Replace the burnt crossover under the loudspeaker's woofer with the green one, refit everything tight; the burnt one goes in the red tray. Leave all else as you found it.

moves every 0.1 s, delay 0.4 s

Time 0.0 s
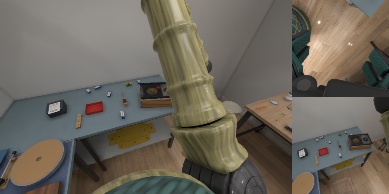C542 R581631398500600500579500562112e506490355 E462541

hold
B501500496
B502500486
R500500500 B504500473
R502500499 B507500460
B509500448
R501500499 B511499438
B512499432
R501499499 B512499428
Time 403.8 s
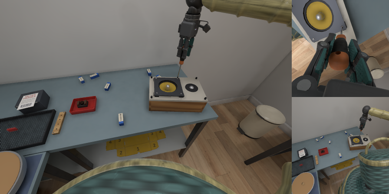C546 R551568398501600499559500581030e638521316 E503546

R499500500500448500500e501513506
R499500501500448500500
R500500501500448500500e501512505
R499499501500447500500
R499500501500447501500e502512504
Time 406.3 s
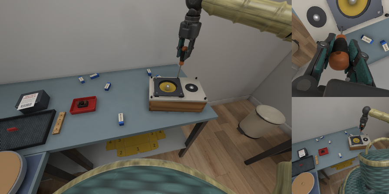C546 R551569398501600501440500580030e640531320 E503546

R499505500499552500500e498489496
R499505500499552500500e498489496
R499505499500553500500e498489495
R499505500499553500500e497489496
R499506500499553500500e496488496
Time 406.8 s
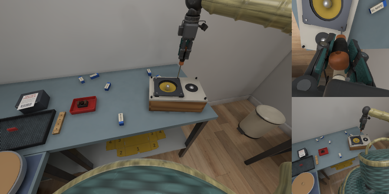C546 R551569398501600500522500597030e640525318 E503546

R499506500499553500500e496488496
R499506500499552500500e496489496
R499506501499552500500e495487496
R499506501499553500500e494486495
R499506501499554500500e494486494
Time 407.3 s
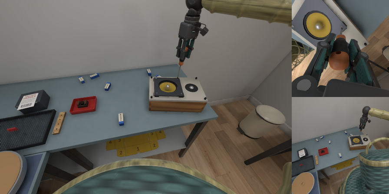C546 R551569398500600500596500528030e638517315 E503546

R499507501500554500500e494486494
R500507501500554500500e494485494
R500507501499551500500e493485495
R500507501499533500500e495491497
hold
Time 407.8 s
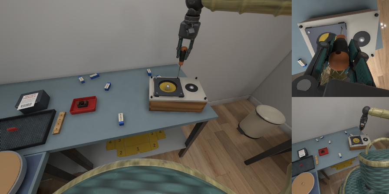C546 R551569398499600500584501446030e635510312 E503546

hold
R501507500499504500500
hold
R500506500
R500500500499499500500
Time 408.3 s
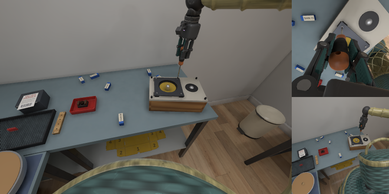C546 R550569398499600501535501406030e632504310 E503546

R501494500499496501500
R510493495498497507500
R520496490496501514500e534522485
R527502488494502517500e541531482
R528505489494502518500
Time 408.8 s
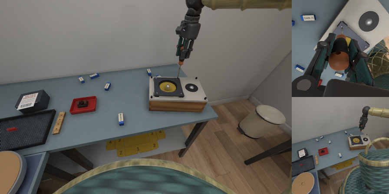C546 R550569398499600500536501407030e632504309 E503546

R524506488494502518500
R523506486494502518500
R524509486494502517500
R524511487494502517500e530536479
R522513486494502518500
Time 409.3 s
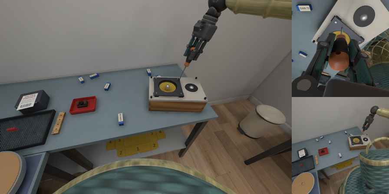C546 R562569393472596492535503406030e647515302 E503546

R521514485495502518500
R520515485495502517500
R519517485494502517500
R518518485494502517500
R517519483494502518500
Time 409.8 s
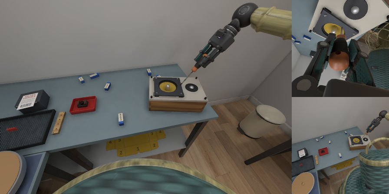C546 R576575385440578484530504405030e667537288 E503546

R515520482495502518500
R514522482494502517500
R512523482494502517500
R511523482494502518500
R509525482495502518500
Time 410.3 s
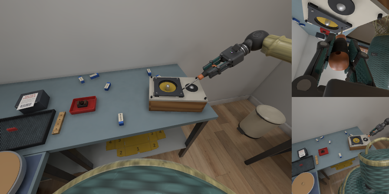C546 R585584377419555480526503403030e675550278 E503546

R507528484495502517500
R505533490495501517500e503523496
R503534496496500516500
R502526500498500510500
R500513500499500504500
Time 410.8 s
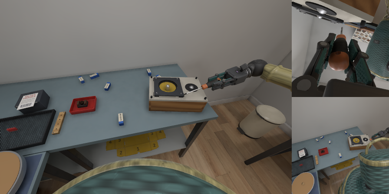C546 R591599367404521479521500402030e682566266 E503546

R498503499
hold
hold
hold
R499501500501500499522
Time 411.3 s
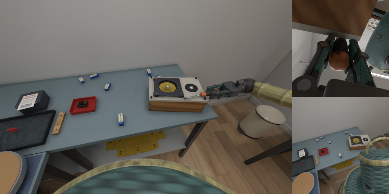C546 R593611366402504479521500402030e681572268 E503546

hold
R499500500500500499500
hold
R499499499501500496500
R498500499503500489500
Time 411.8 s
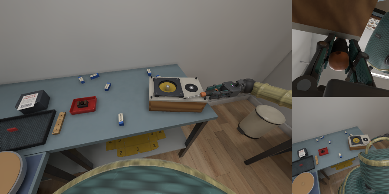C546 R593611366402504479521500402049e681572268 E503546

R497499499503500483500
R497499500504500481500
R498499500504499481500
R499499500504499482500
R498499499504500482500
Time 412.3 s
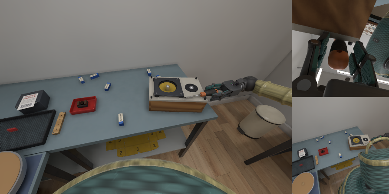C546 R592611366403515479521500402052e682571267 E503546

R498499499504500482500
R498499499504500482500
R498500500504500482500
R498499500504500482500e498492503
R498499500504500481500
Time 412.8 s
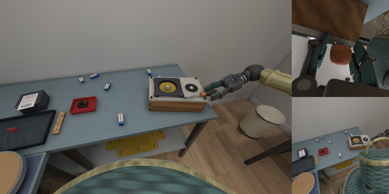C546 R591611366414548481521500402052e682564265 E503546

R499499500504500481500
R498498500504499482500
R498499500504499482500
R499499499503500482500
R499499499503500482500
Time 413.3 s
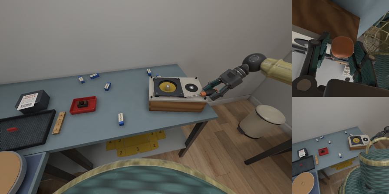C546 R591611366438578487521500402052e681557266 E503546

R499498500504500482500
R498498500504500481500
R499499500504500481500e491484514
R498498500504499482500
R499499499504500482500
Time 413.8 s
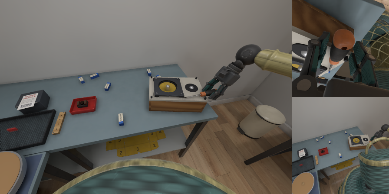C546 R591610366464593492522500402052e678550270 E503546

R499498500503500486500
R499499500501500493500
hold
hold
hold
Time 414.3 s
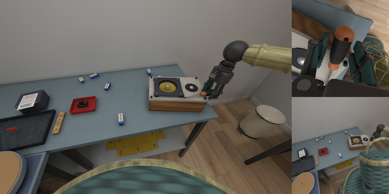C546 R590609366497600500521500402052e673540277 E503546

R499499500500500500460
R499499500500500500460
R499500500500500500460
R499500500500500500461
hold
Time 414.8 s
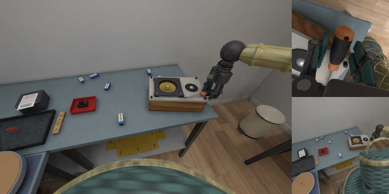C546 R591609366500600500521500402052e672538279 E503546

hold
R499495500
R499488500
R498482500
R498481500
R499485500e500499499
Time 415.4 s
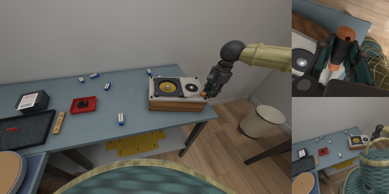C546 R590609366500600500521500402032e672538279 E503546

Re501501499
hold
hold
hold
hold
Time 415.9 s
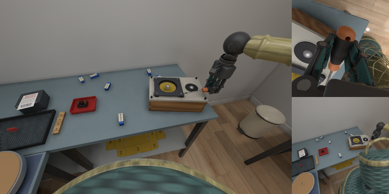C546 R590601366500600500521500402032e672536278 E503546

R499499500500478500500
R499498500500456501500e502506500
R499498500500449501500
R500499500500449501500e502507501
R500499500500449500500
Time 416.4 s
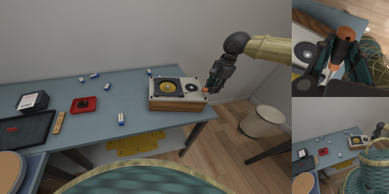C546 R590601366500600500534500406032e672536278 E503546

R500498500500448500500e502506501
R499498500500449500500
R499499500500449501500
R499499499500448501500e502507500
R500498499500448500500
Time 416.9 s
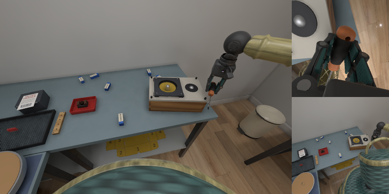C546 R590601366500600500597500475032e673539278 E503546

R500498500500449500500
R499498500500448500500e501505501
R499498500500448500500
R499499500500449501500
R499498500500448501500e501506501
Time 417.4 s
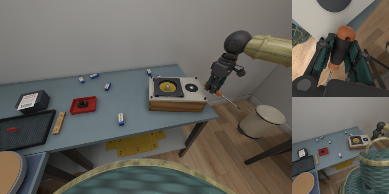C546 R590600366500600500582500558032e673542279 E503546

R499498500500448500500
R500498500500449500500
R499498500500448500500e501506502
R499498499500453500500
R500500500500472500500
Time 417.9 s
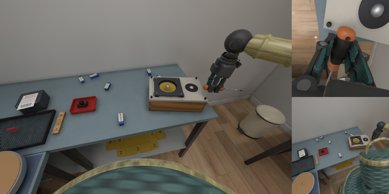C546 R590599366500600500498500600032e674544279 E503546

hold
R499499500500499500500
hold
B500500501
R500500499501500500500 B500500508
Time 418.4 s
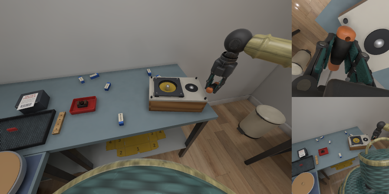C546 R590599366500600500431500573032e674546280 E503546

B500500521
R498499501 B500500535
B500500547
R497500501499499499500 B500500557
B500500565
B500500571
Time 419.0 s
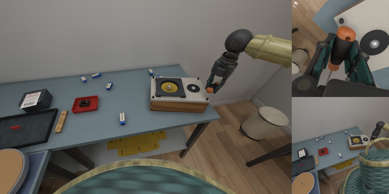C546 R590599366500600501431499573032e674546279 E503546

B500500574
R499499500501500500500 B500500574
B500500571
B500500565
B500500557
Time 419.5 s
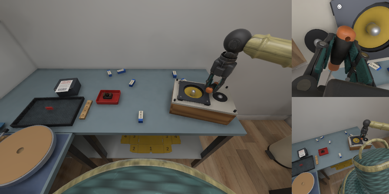C546 R590599366500600499431500572032e673546280 E503546

B500500546
R500499499 B500500534
B500500521
R501499498
hold
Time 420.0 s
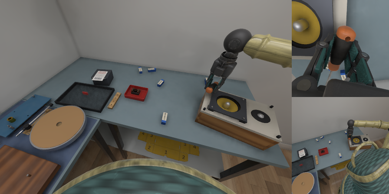C546 R590599366500600500431500572032e674546280 E503546

R501499499
hold
hold
hold
R483499501500493500500
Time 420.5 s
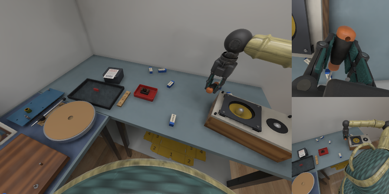C546 R590599366500600500431500572032e674546280 E503546

R466499503500485500500
R459500504500482499500
R461501503500482500500e484493527
R466504502500482501500e486496524
R471511503500484501500e487499522
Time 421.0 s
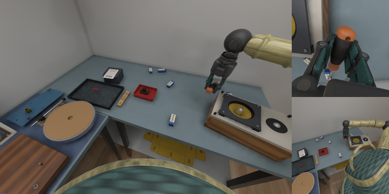C546 R585599366500600500425500567032e671543285 E503546

R474522503500488500500e489504521
R478533501500493500500
R487542500
R496547500e500517508
R499551499e502523507
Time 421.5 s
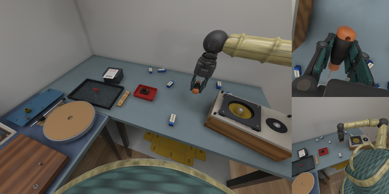C546 R568602368500600500409500542032e664541296 E503546

R500548499501500500500
R500532499
R500514499
R500506500
R500506500
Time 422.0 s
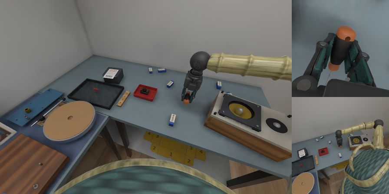C546 R562625368500600499407500536032e661548303 E503546

hold
hold
R499500500
hold
R499500500500500500518
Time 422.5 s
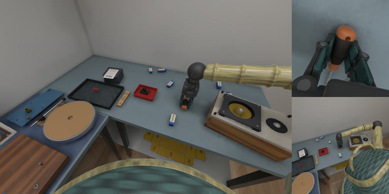C546 R562635368500600500407500536032e661552305 E503546

hold
hold
hold
R500496500
R500477500e502493495
R500455500e502485492
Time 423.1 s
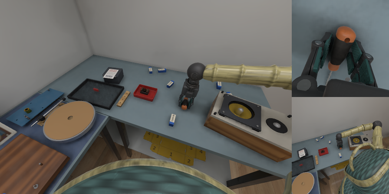C546 R562635368500600500407500536050e661552305 E503546

R499445500e501481492
R497446500500500500486e498478494
R491450502499501500500e494479500
R481456504499504500500
R465471507500510500500
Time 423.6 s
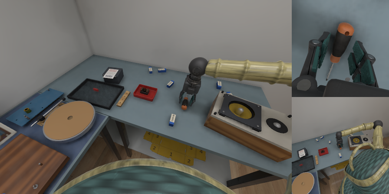C546 R562626368500600500407500536050e662549303 E503546

R453486509500515499500e468480532
R447496509500516499500e462484537
R446500510500516500500e460485536
R446500510500516501500e458486534
R446500510500516500500e457487532
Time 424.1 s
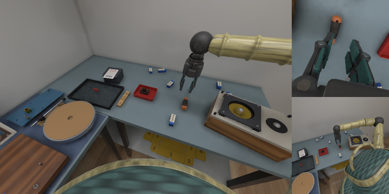C546 R554601370500600500410500543036e656537306 E503546

R446500509500516500500e455488530
R446500509501516500500e455490528
R445500510501516501500e453490526
R446500510501516501500e452490523
R447500510500516500500e452491521
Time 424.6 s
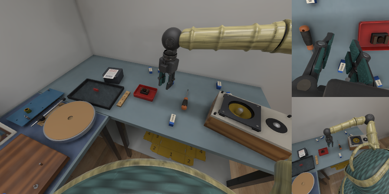C546 R525600375501600500426501568036e633528325 E503546

R447500509500516500500e451493519
R447500510501516500500e450494517
R447500510501516500500e450494514
R447499510501516501500e449496513
R447500510501516501500e449498511
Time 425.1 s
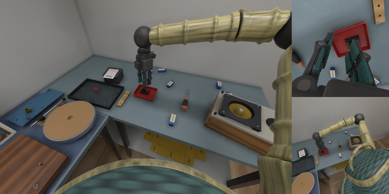C546 R496600380501600499450501587036e607523339 E503546

R447500510501516501500e448499509
R446500510501516500500e446500507
R446500510501516500500e446502505
R446500509501516501500e445503503
R447500510501516501500e446504500
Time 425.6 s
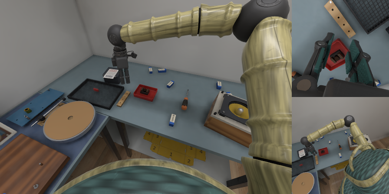C546 R467600385501600500479501598036e578520347 E503546

R447500510501516501500e446506499
R448503510501516500500e446509497
R452508510501515500500e448512496
R466525507500510501500e463519500
R482538504501505501500e481521504
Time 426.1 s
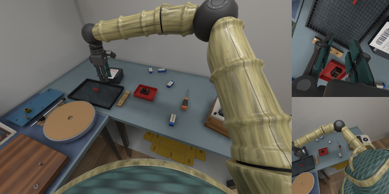C546 R434600390501600500512500599036e542522349 E503546

R495528503
R500510501
hold
hold
hold
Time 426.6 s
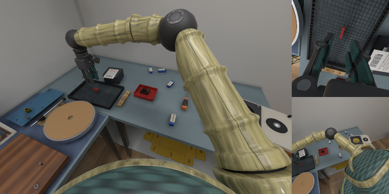C546 R415612393500600500531500595036e524531348 E503546

hold
R500513500
R500526501
R500533501e498517505
R500530501e498517505
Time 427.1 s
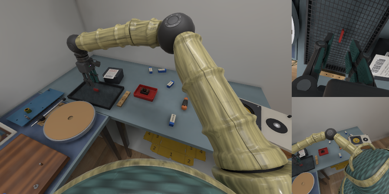C546 R416613394500600500531500595036e525531349 E503546

R501522500e498513504
R500513500
R500506500500500500500
R500502500
hold
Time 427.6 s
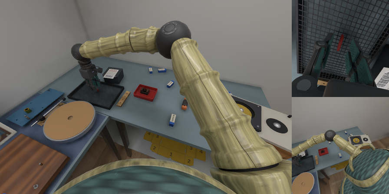C546 R416625394500600500531500595036e524537350 E503546

R500500500500500500464
hold
hold
hold
hold
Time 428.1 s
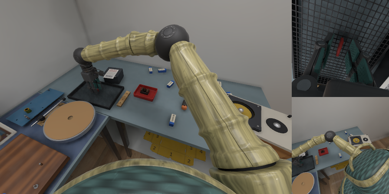C546 R416629394500600500531500595036e523539351 E503546

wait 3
R500495500
R500490500499500500500
R500485501495500502500
R501483503491500503500
R502482505489500503500
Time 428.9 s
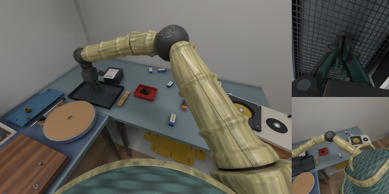C546 R416629395500600500531500595005e523539351 E503546

R501484503490500503500
R499487496494500502500
R497490490e505499500
R496490488
R496489489
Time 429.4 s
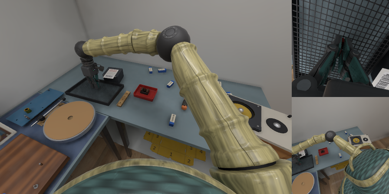C546 R416622396497599489531512594005e525541352 E503546

R497483493501500500500
R499477496503500499500
R500473498503500499500
R499472499503500499500
R500469501505500498500e499480492
